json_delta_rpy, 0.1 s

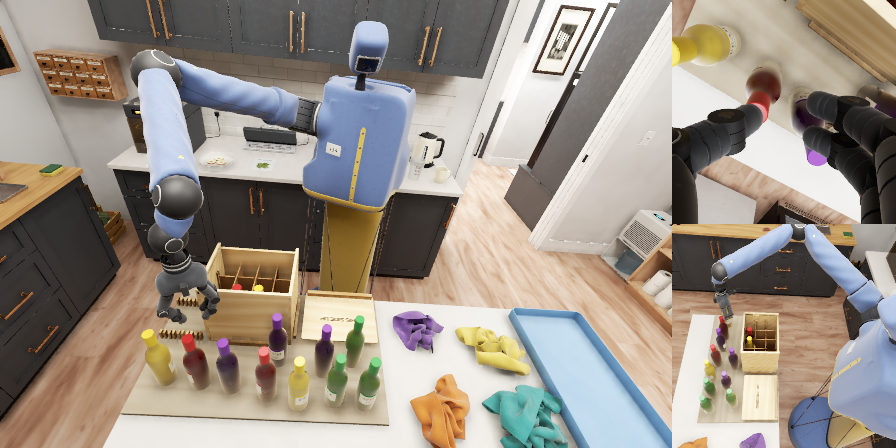R 878 -166 311, -1 0 -100, -77 64 1, 33, tips 0 -28 177, 15 27 178, -15 27 178. Base. Camera 1250 305 1016, -77 -22 -59, -34 94 9

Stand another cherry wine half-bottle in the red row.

{"arm": {"position": {"x": 9.8, "y": -1.6, "z": -1.3}, "rotation": {"roll": 0.0, "pitch": 0.1, "yaw": 1.4}, "grip": 0.21}}
